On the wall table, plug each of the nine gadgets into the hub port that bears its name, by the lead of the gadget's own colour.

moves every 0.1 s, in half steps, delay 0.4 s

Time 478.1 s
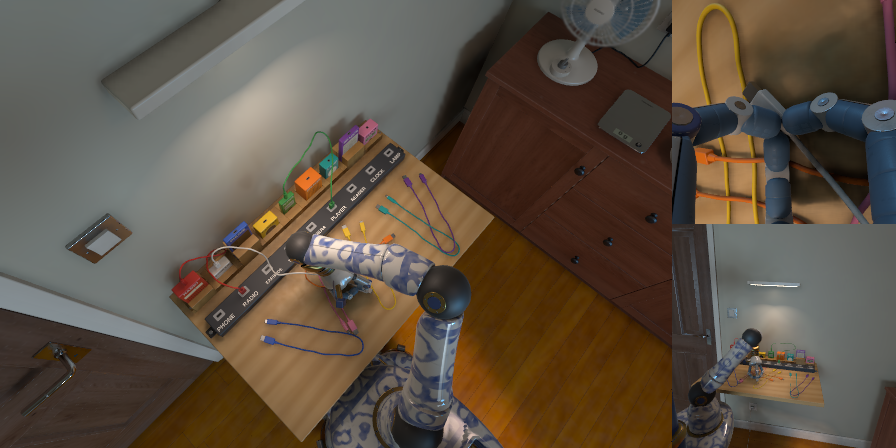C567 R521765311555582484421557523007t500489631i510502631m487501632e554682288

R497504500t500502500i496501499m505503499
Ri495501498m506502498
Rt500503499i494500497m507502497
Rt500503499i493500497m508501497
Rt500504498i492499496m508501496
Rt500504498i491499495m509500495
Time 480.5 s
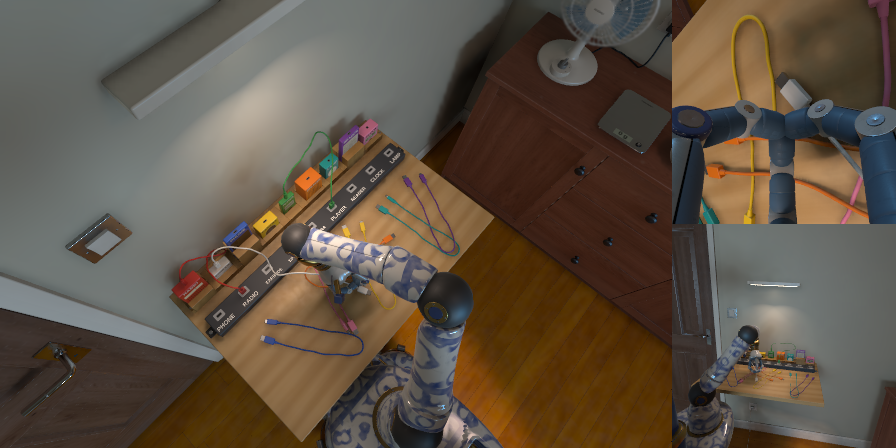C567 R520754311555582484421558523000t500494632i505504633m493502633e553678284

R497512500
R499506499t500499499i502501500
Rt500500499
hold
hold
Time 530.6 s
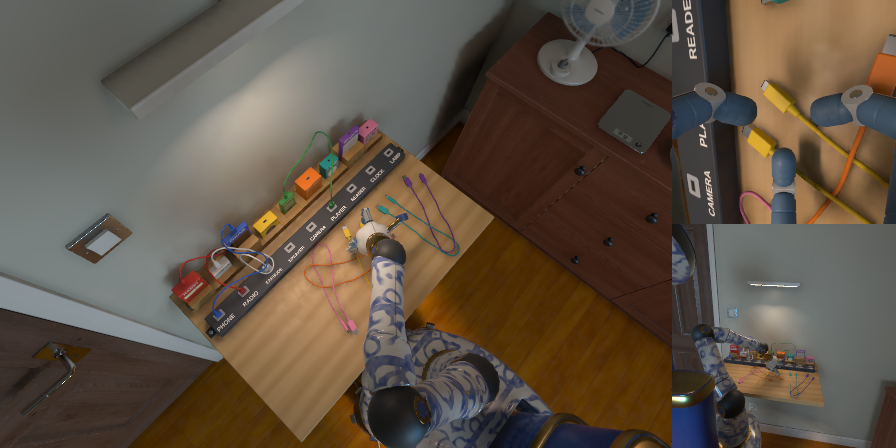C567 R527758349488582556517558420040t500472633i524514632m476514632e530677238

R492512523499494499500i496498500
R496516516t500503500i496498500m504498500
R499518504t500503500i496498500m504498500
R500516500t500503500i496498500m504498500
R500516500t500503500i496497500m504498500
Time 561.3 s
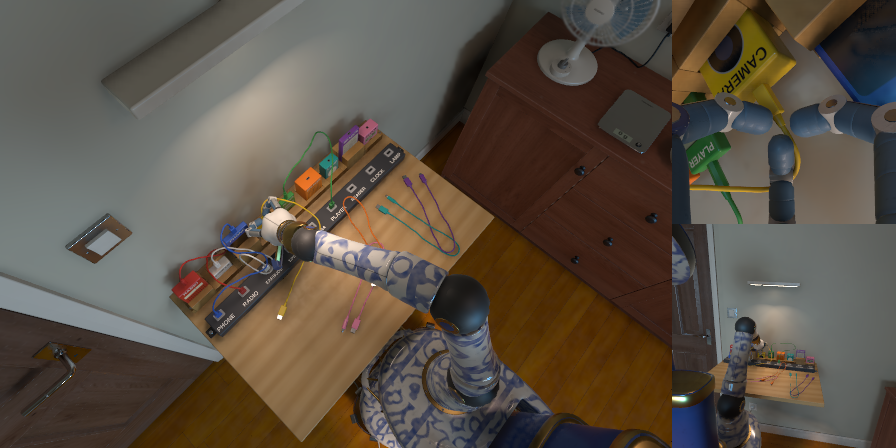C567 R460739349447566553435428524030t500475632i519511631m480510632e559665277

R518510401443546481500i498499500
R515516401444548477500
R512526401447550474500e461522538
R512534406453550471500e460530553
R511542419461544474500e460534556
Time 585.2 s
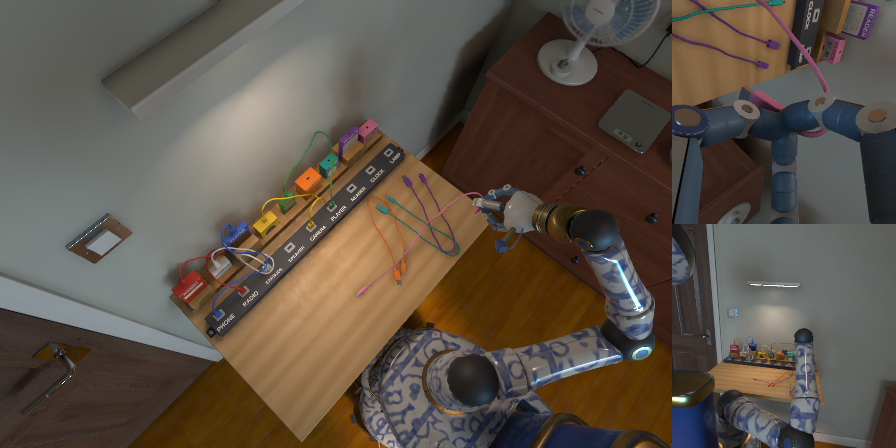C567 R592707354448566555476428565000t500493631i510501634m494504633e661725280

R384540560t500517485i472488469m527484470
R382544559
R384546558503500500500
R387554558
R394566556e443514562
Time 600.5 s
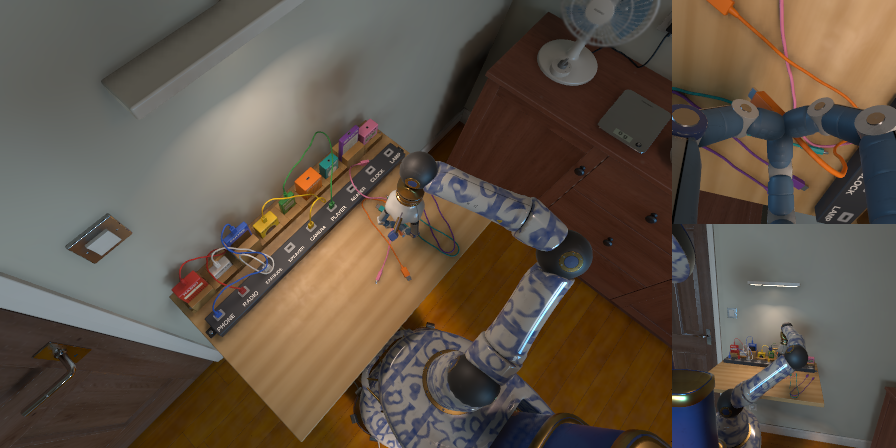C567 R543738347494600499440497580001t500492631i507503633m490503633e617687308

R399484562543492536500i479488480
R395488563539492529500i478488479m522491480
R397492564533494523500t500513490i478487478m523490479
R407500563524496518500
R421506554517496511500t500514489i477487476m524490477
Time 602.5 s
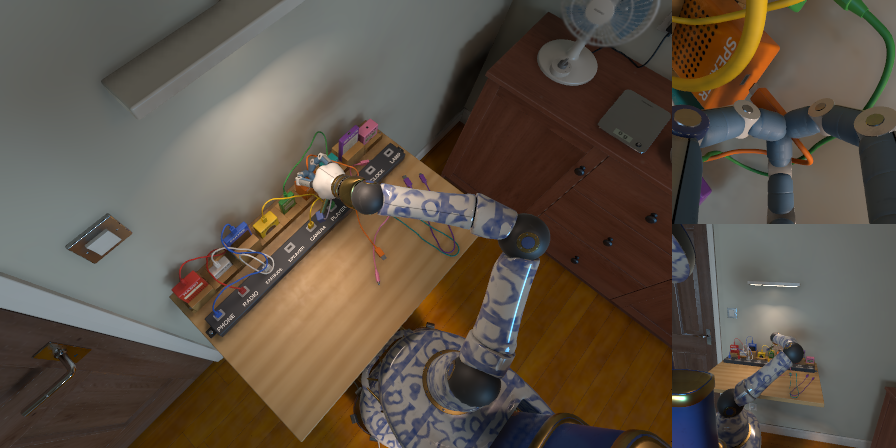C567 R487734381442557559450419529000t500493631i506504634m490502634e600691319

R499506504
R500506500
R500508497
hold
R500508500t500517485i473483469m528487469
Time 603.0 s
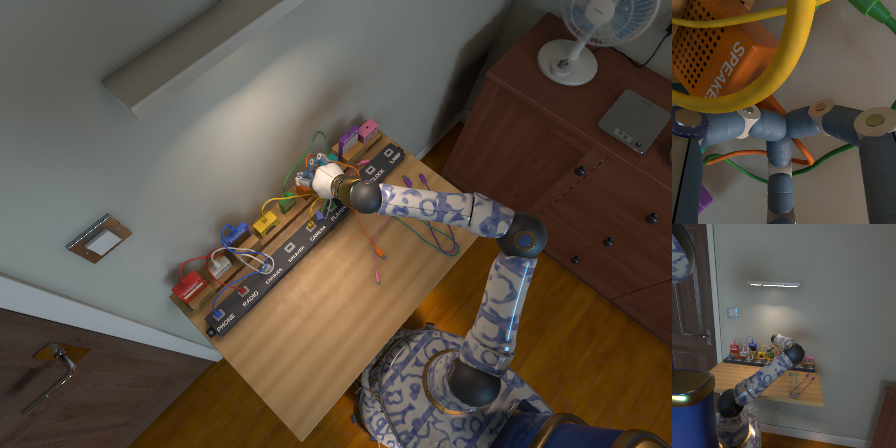C567 R487736383442557559450419529000t500494631i506504634m490502634e599692320

Re500508506
hold
hold
R499512501
R499518501
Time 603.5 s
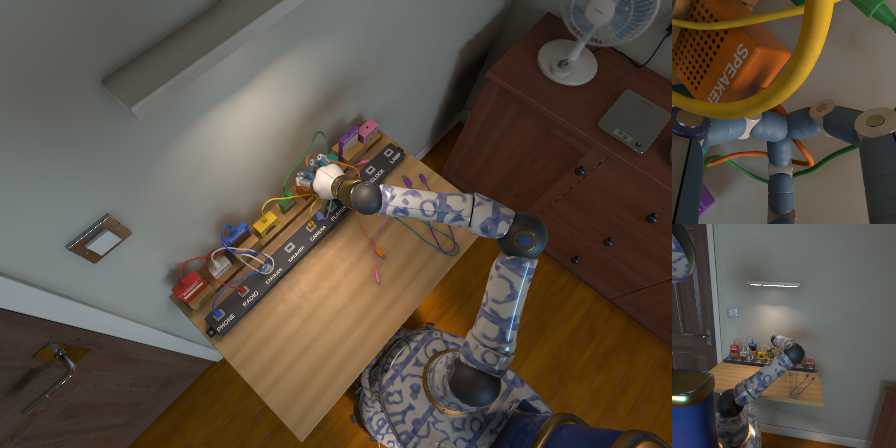C567 R487736383442556559450418529000t500494631i506505634m490502634e600692320

hold
hold
hold
hold
R499516501
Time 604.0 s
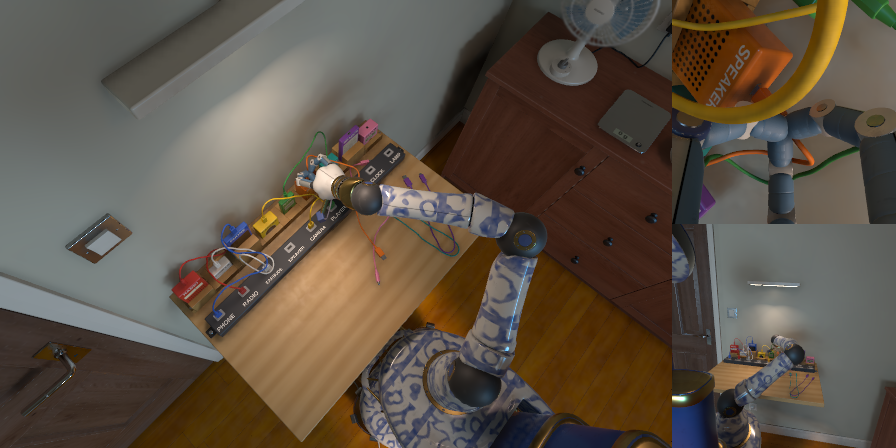C567 R487737383442556559450418529000t500495631i506505634m490503635e600693320

R496522502
R497522503i472482469
Rm529486469
Rt500515486
hold
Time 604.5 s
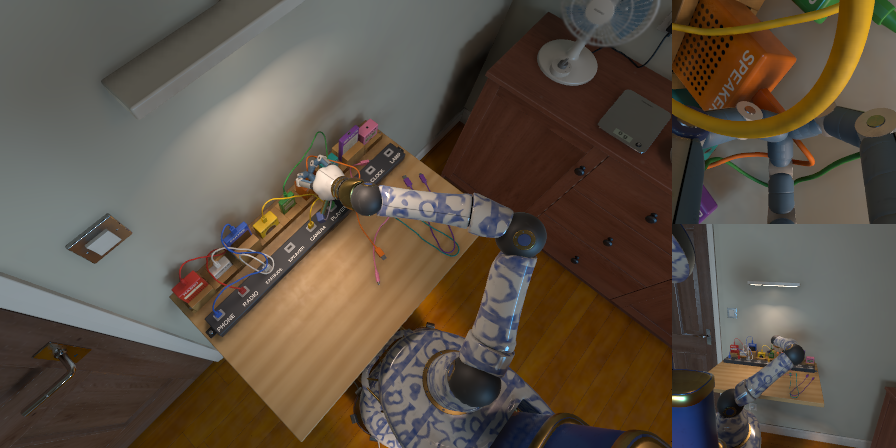C567 R487738383442556559450418529000t500495630i506506634m490503635e599694321

Rt500515486
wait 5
R499506501
R499496501
R499496501i472480468m529485468
R500496500t500516485
hold
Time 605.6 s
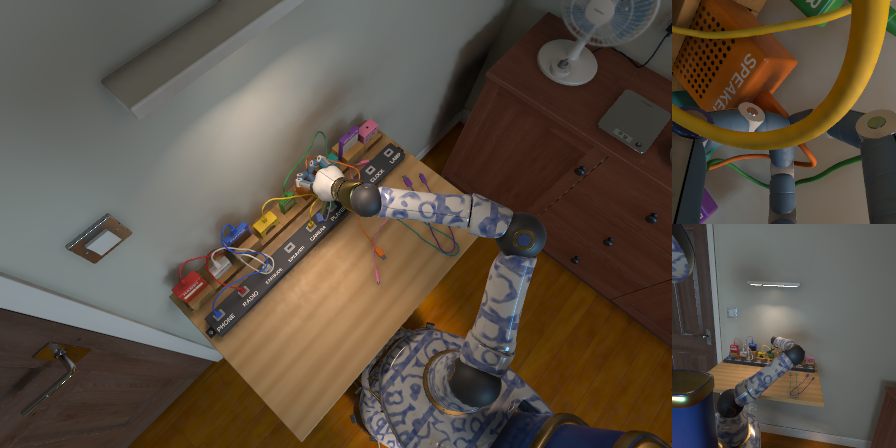C567 R487738383442556559450418528000t500496630i505507634m490504635e599694321

hold
R500502500t500517485i473482468m529487469
Rt500508491i482487478m521491478
R500504500t500492499i502498493m502502492
R503502497t500480502i517507498m488511497
R521494481499502499500t500477504i520510499m484513498e520492488
R543482461493502496500t500480504i520511502m483513501e538480472
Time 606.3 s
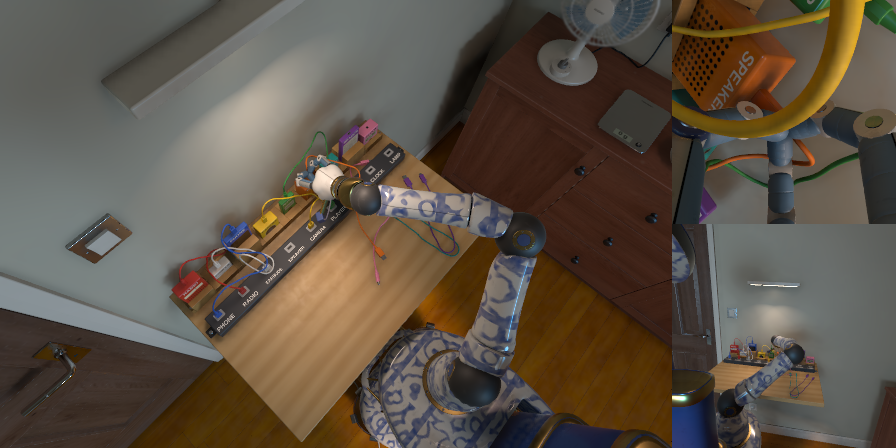C567 R487738383442557559450419529000t500495631i505505634m490502635e599693320

R568484443471504481500t500488501i509505501m491506501e536476468
R581494433445506464500t500493500m498501501e519484480
R582506429428508453500t500496499e489494500
R575516431423510448500t500500499i499500500
R571524435420510442500t500504499i499500500
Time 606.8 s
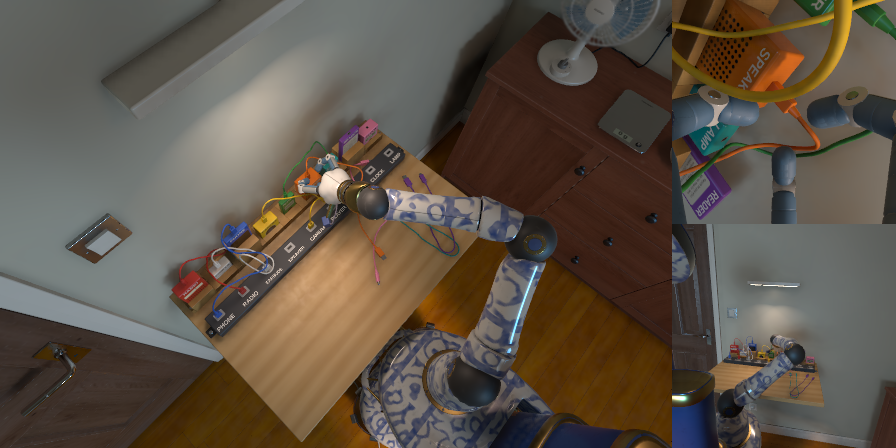C567 R495736376447564555447424537043t500470634i525515632m474515632e605690316

R571530438421512438500t500505500
R568540441426514435500t500504500
R565548443432514435500
R560556452441512440500
R553560459452510449500
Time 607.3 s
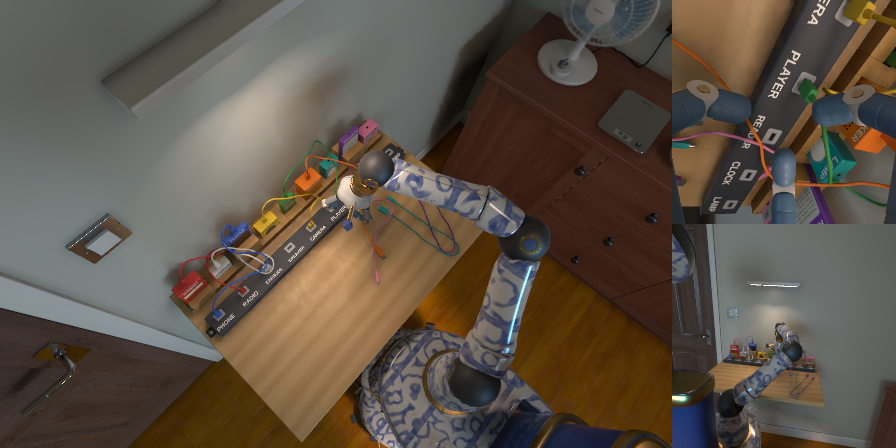C567 R516741357489599501432491573042t500470632i524514632m475514633e595690319

R533554471470506465500
R518546484483502478500
R508528494
hold
hold
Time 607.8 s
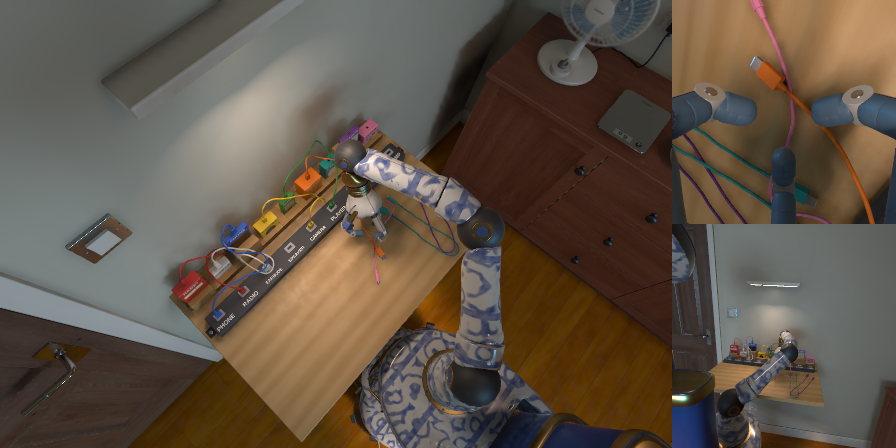C567 R531755344530585456451553569040t500472632i524514632m475514633e581702327

hold
R521502470511502503500
R543504438524502504500
R556502421530502504500
R551506427528504502500
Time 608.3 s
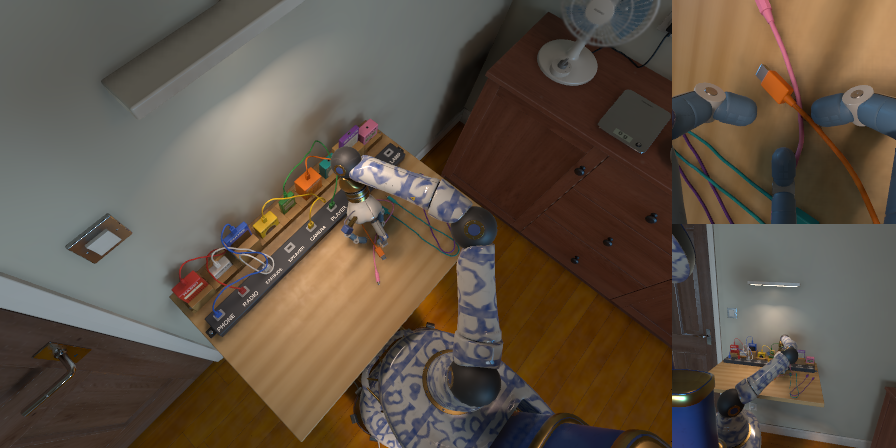C567 R533758343533582453453557567040t500472632i524514632m475514633e580704329

R532516455517504502500
R511526486
R485522513
R469510529
R463500536
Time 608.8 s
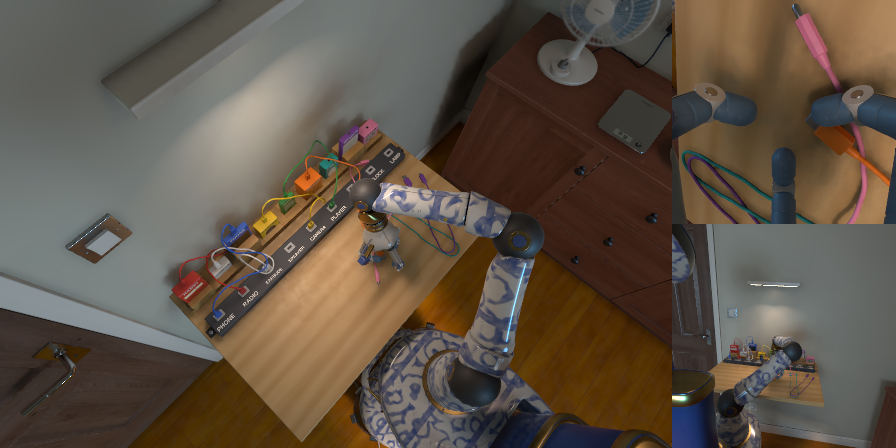C567 R543760328531591471453541578040t500472632i524514632m475514633e597690319

R461500538
R463500533
R464500532
R465500530
R467498529
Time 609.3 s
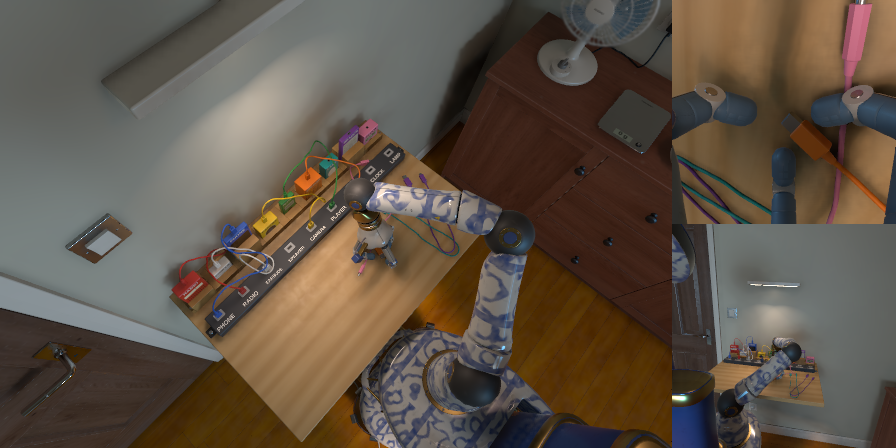C567 R537763333530591470454541579040t500472632i524514632m475514633e594693321

R482480516
R500466503497500500500
R516470501477500498500
R523488508459500497500
R517500508465500497500
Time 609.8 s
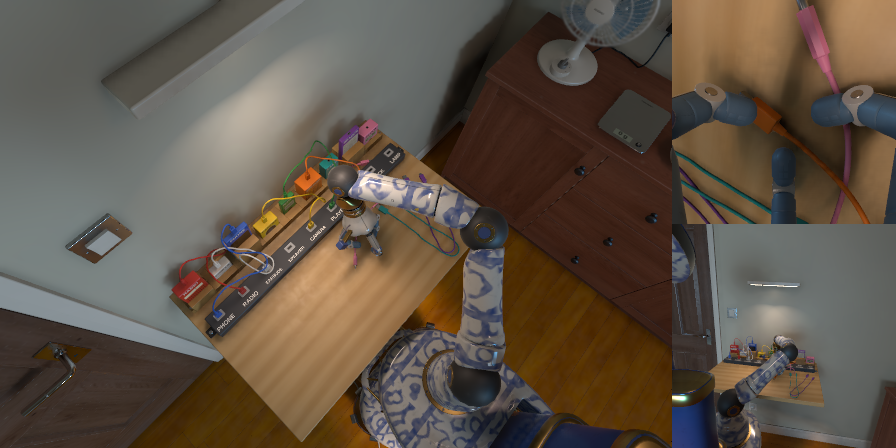C567 R528763341530591470454541579040t500472632i524514632m475514633e583698325

hold
hold
hold
R500506497501500499500t500503500i498499500m503499500
R501512493t500505500i496498500m505498500
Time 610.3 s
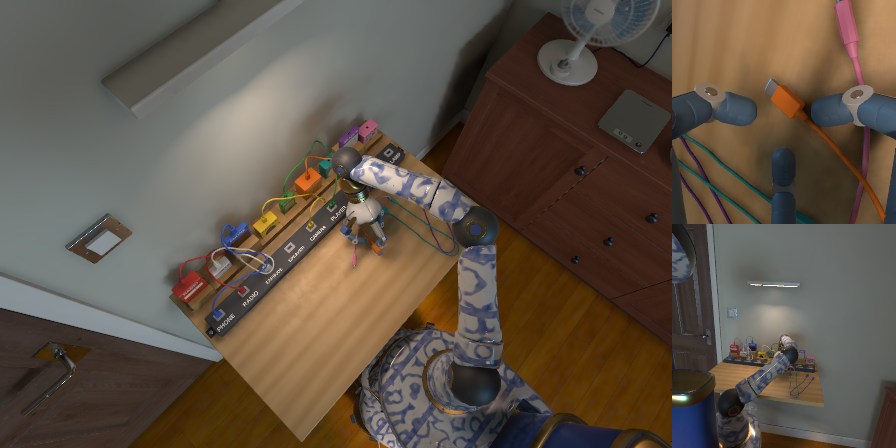C567 R532758342531582452455558568040t500472632i524514632m475514633e581703328

R501516493
R500518497t500504500i496498500m504497500
R500518500t500503500i496497500m504497500
R500516500t500503500m504497500
R500514500t500503500i496497500m505497500
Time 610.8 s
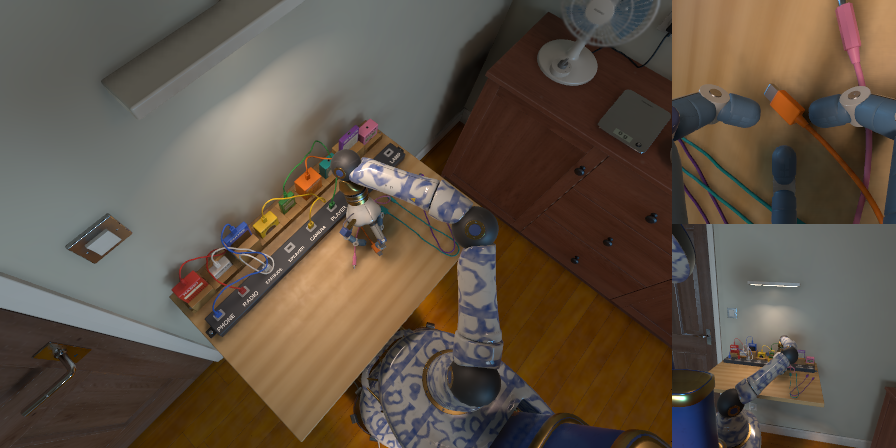C567 R532760341532582452455558568033t500476632i521513632m479513633e581704329

R499512501t500503500i496498500m505497500
R497510503t500503500i496498500m505497500
R499508504t500504500i496498500m505497500
Rt500504500i496499500m505498500
R500506503t500504500i495500501m505499500
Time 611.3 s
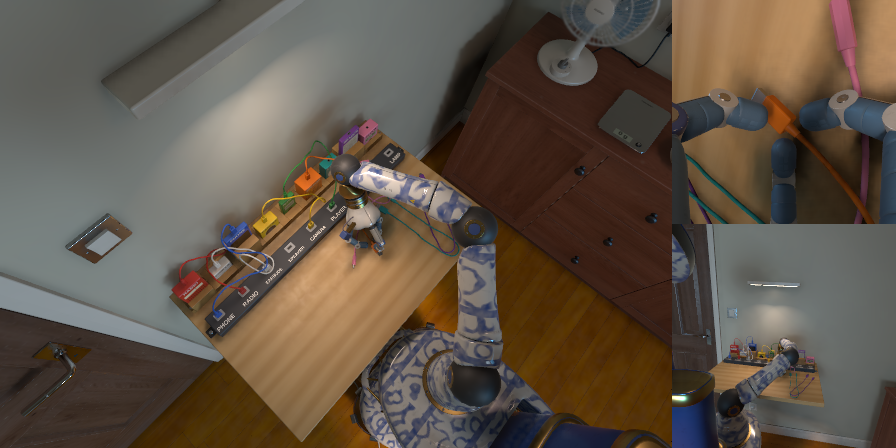C567 R532764341532582452455558568023t500480633i517510632m484509633e581705329

R499506501t500504500i495500501m505499500
R497508503t500505500i495500500m505499500
Rt500505500i494500500m505499500
Rt500505500i494500500m505499500
Rt500504497i494500496m506499496
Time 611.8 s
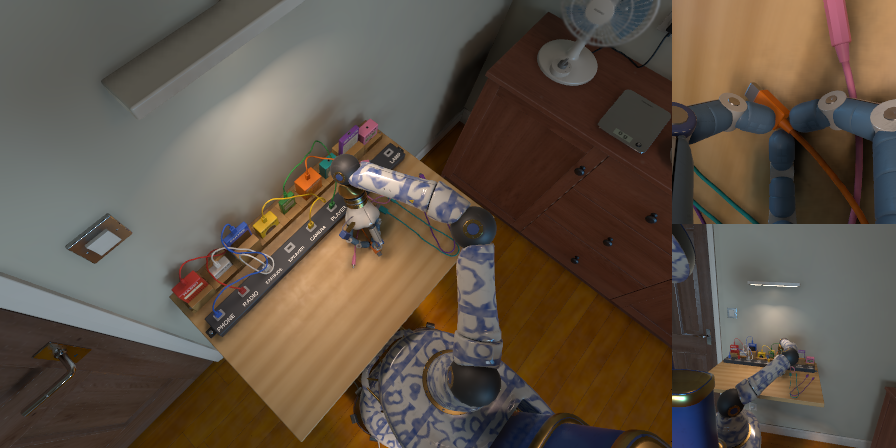C567 R531765342532582452455557568009t500486633i513504633m491504633e581706330

R500506500t500505497i493499496m507498496
R500498500m507498495
R500486500t500504498i492499495m507498495
R501472499t500503499m508497495
R501462499t500503498i492498495m508497494
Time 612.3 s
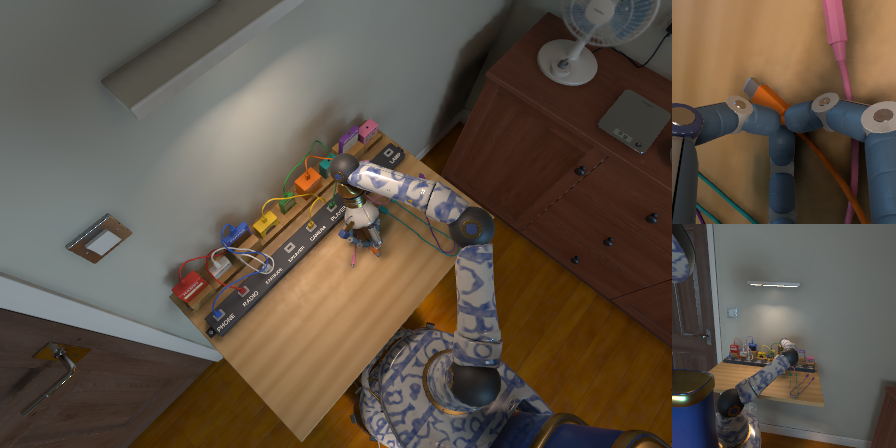C567 R531765342532582452455557568003t500489632i511503633m493502633e580706330

R501456501i491497494m509496493
R500456500t500504498i490497494m510496493e490470485
R499470499t500505497i489496493m510495492e490474485
hold
Rt500506497i488495492m512494491
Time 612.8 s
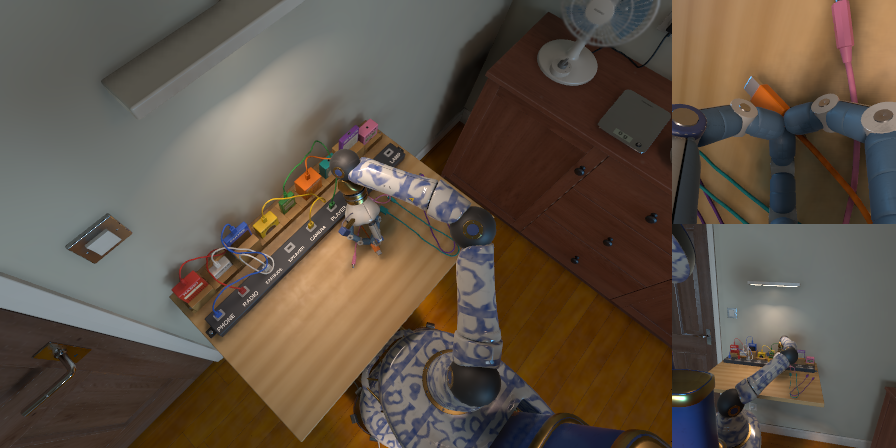C567 R531758342532582452455557568001t500492631i510503633m493503633e580703328

Rt500506496i487495491m513494490
R499496499503500500500
R489480497511500508500t500507495i486494489m515493488
R474460492524500521500
R454452487545500540500t500508494i484493488m516492487
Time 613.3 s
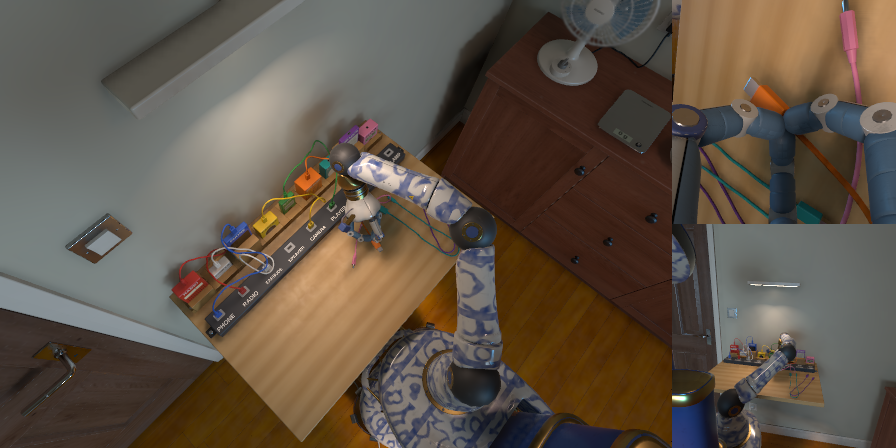C567 R531754342532582452455557568001t500492631i510503633m493503633e578700326

R436454483561498555500
R427460480572496564500t500509493i483493486m517491485
R425468480575496563500
R420474482575492561500t500511493i482492485m519491484
R413478483573490559500t500511492i481492484m519490483
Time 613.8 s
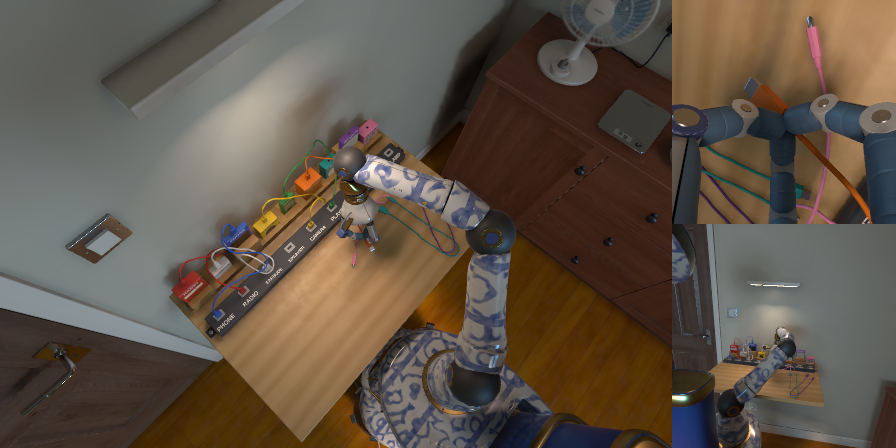C567 R521746341509598480444522580001t500492631i509503634m493503634e588686317

R403484482570486554500i481491483m520490482
R398490482563484544500t500512491i480491482m521489481
R395504485550484531500i479490481m521489480e386432374
R405512486534486522500t500513490i479490480m522488479e398470441
R428514494522490515500i478490479e442506522
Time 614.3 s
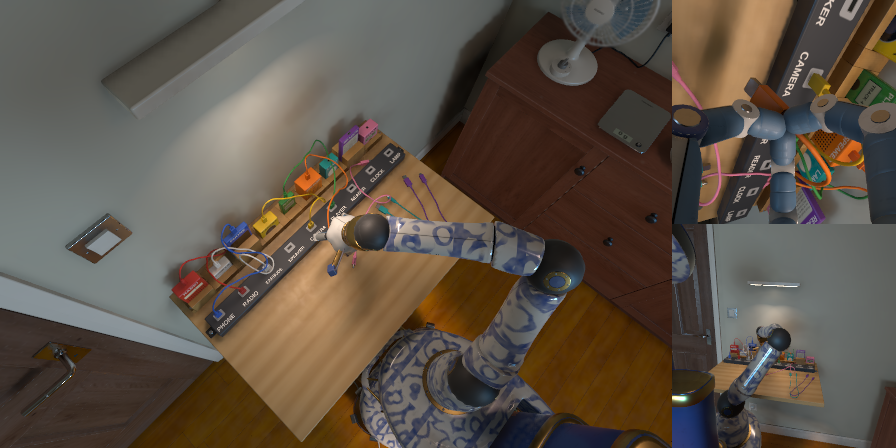C567 R498739339460581542448442563000t500493631i509503634m493503634e600669293

R453518505t500514489m523488478e473522563
R475514506504498504500i477489478m523487477e487518548
Rt500515488i477489477m524487476e495510520
Ri476489476m524487475
R500500500t500516487i476488475m525486474
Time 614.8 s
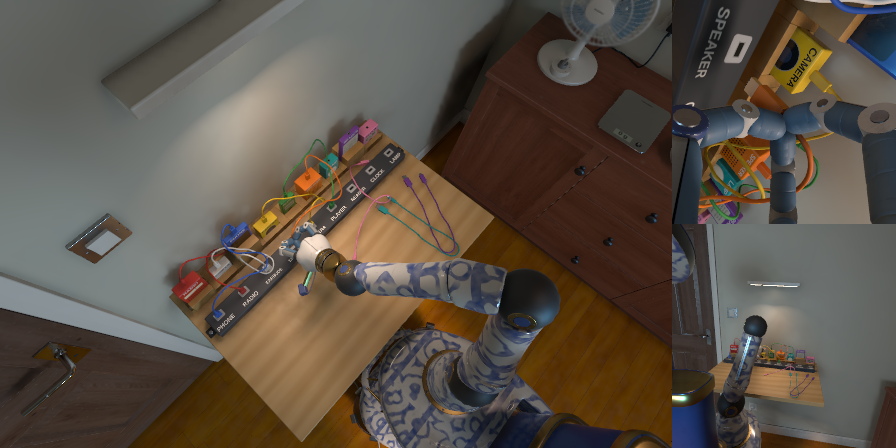C567 R477741337442558557455419538000t500493631i509503634m493503634e581663284

R500502500i475488474
R501510496493492496500t500517486m526486472
R501520490486484492500i474488473
R501522493489488495500t500517485i474487472m527485471
R500518497t500518485i473487471m527485470
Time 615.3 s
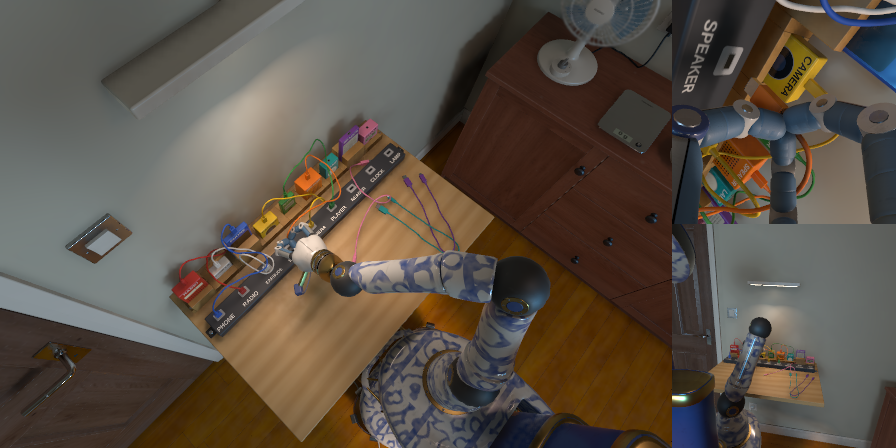C567 R475742337442557557456418537000t500493631i509503634m493503634e580664287

R499514504499498499500t500518484i473487470m528484469
R499508507
R497504509
R497504506
R499504504
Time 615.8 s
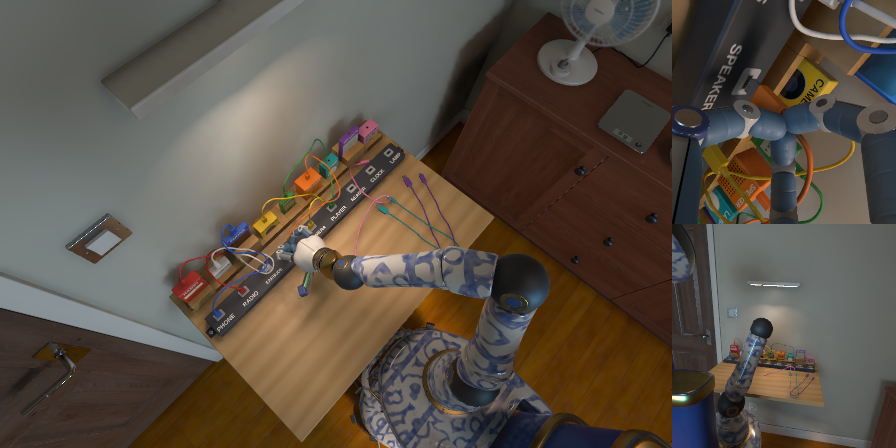C567 R475747336440563549450423539000t500493631i509503634m493503634e580665289

R500506500
R501508499
R500510500
hold
R500504500
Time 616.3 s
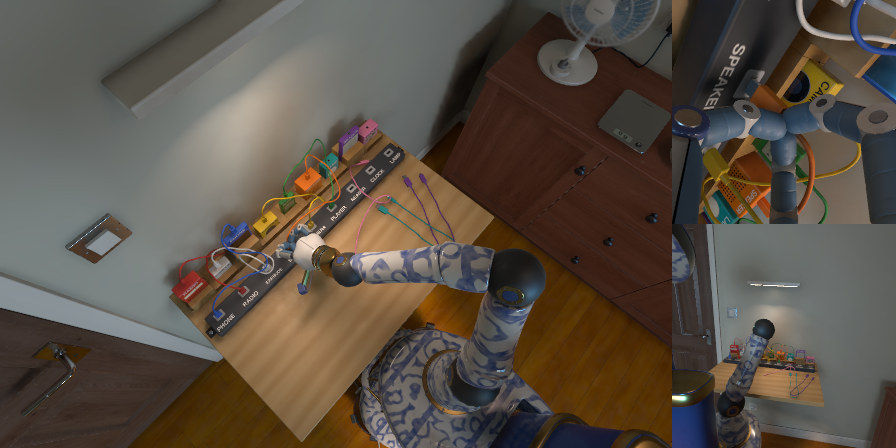C567 R475748337440564548449423538000t500493631i509503634m493504634e580666291

hold
hold
R499510501
R496518502
R497524503
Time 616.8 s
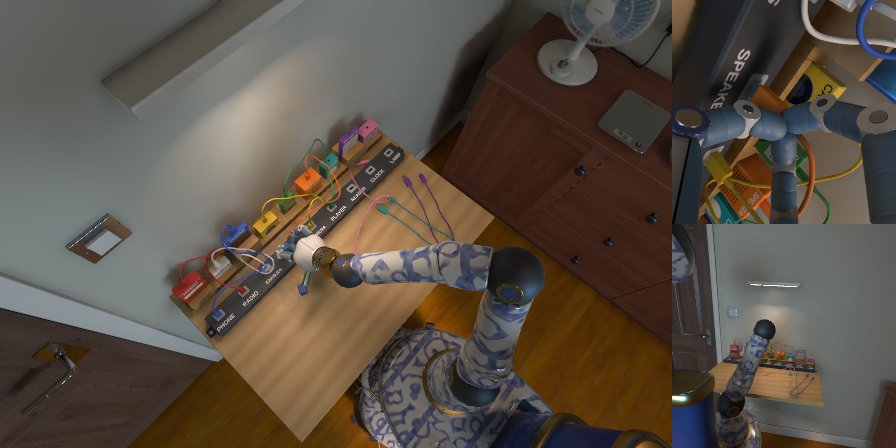C567 R475749337440563548450423538000t500493631i509503634m493504634e580666292

R499522501
R499520501t500517485
R497518500
hold
Ri472484469
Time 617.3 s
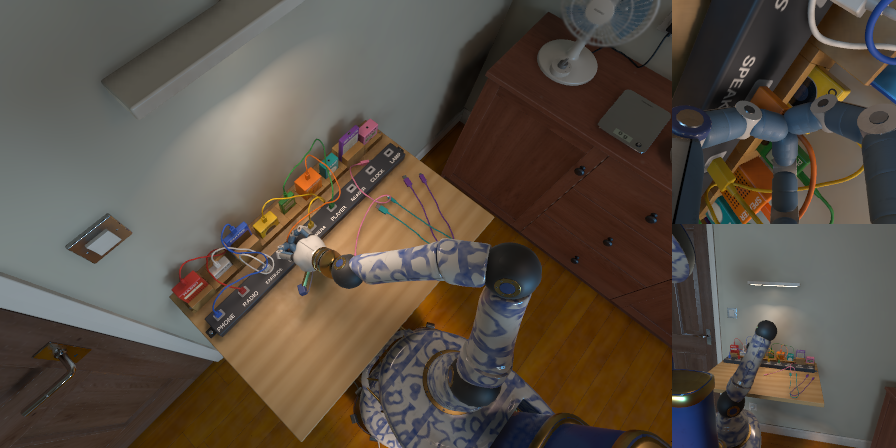C567 R475751338440563549450422538000t500495631i509504634m493505634e580668295

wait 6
R497506500e502504507
R500498500
R500496500
Rt500517484
hold
hold
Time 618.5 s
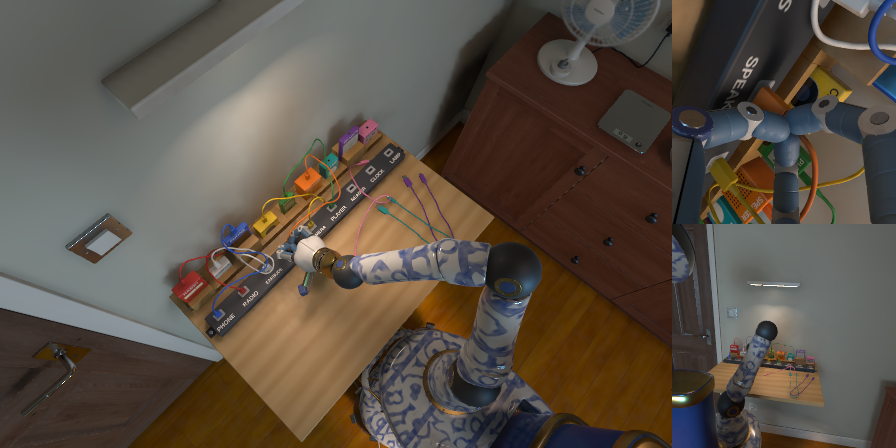C567 R475751337440563549450423539000t500495631i509504635m493505634e580668295

R500500500t500515486i475487472m525485472
R500502500t500501495i489496486m510493487
Rt500485501i508506496m490505497
R504500498t500480501i515511498m482510499
R524484487t500480503i517513500m480512500
R545474479494502500500i513508502m487508502e524464426
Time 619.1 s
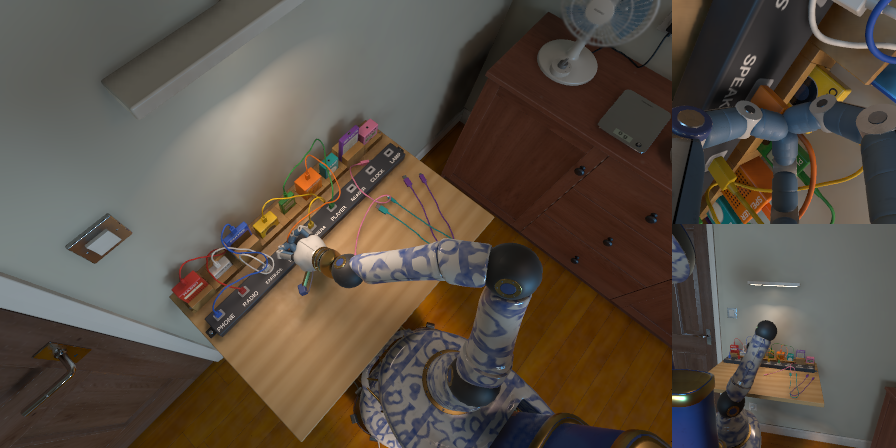C567 R475751337440564548450423539000t500494631i509503635m493504634e580668294

R548478482480506498500i505503501m495503501e530472437
R539486494466510498500e548502499
R532488498459510499500
R535490495456510500500
R541490498448514497500
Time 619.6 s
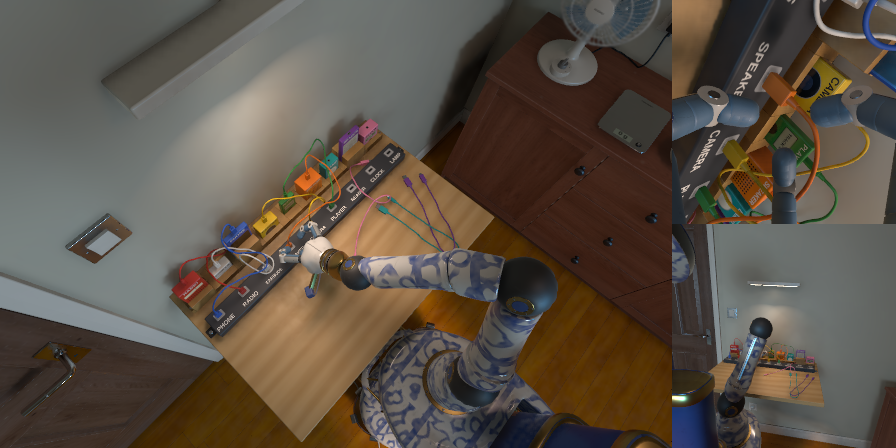C567 R481748335441565547450424541040t500473633i525514632m475514632e583664287

R552494500426524490500
R564500503410532481500
R562506502406536471500
R561512503409540462500e480572575
R560518507414540454500e466584579
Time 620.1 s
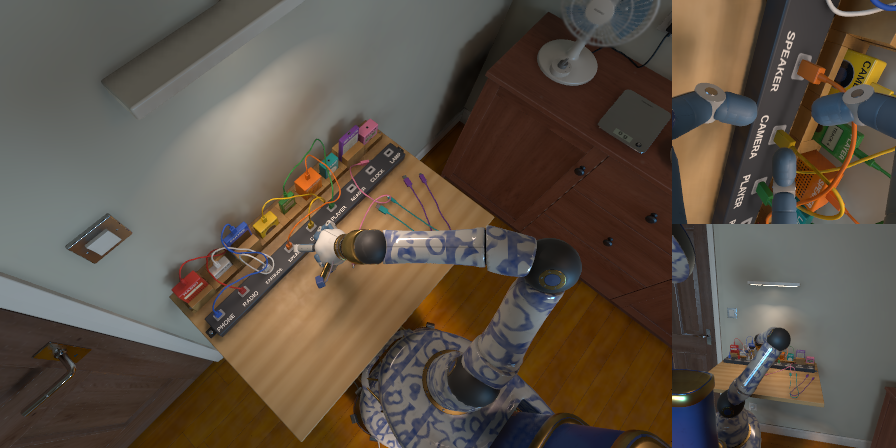C567 R493745333448583519458455579041t500472633i525514633m475514633e603677303

R560528510423538448500e456588574
R551540510435532446500e450568555
R538544506451524453500e454548536
R524544504468516467500
R513534501485508481500
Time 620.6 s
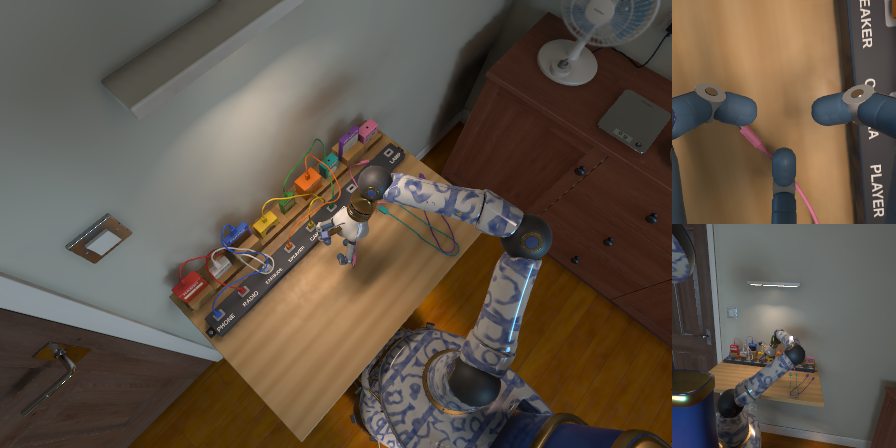C567 R510749333474589463490535593041t500472633i525514633m475514633e600697322

R506518500494502492500
hold
hold
hold
R508506497501498499500t500506500i496497500m505497500
